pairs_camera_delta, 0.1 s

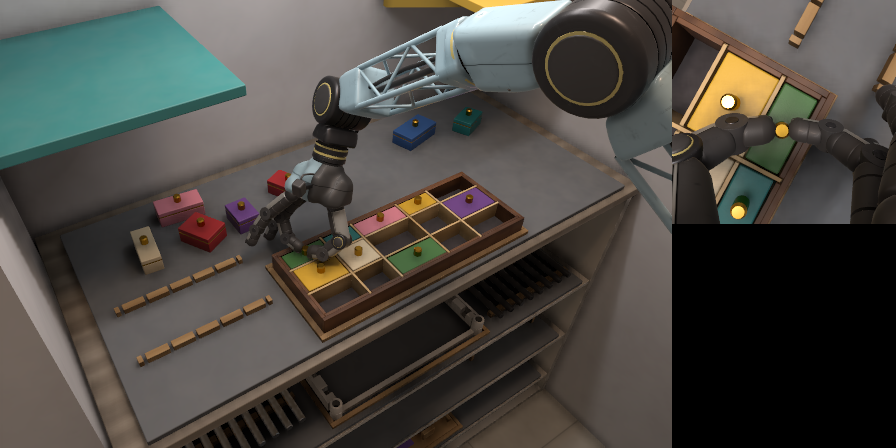R -59 52 1034, -26 92 30, -86 -36 37, 10, tips 0 -19 157, 30 94 176, 0 14 160, -30 94 176. Camera 793, 0 -74 -67

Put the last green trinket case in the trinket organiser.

position x=+0 y=+1 z=+1 rotation rx=+0.2 ry=+0.0 rz=+0.0 grip=+2 thumb thumb_x=+0 thumb_y=-1 thumb_z=+0 index index_x=+0 index_y=+1 index_z=+0 middle middle_x=+0 middle_y=+1 middle_z=+0 ring ring_x=+0 ring_y=+0 ring_z=+0
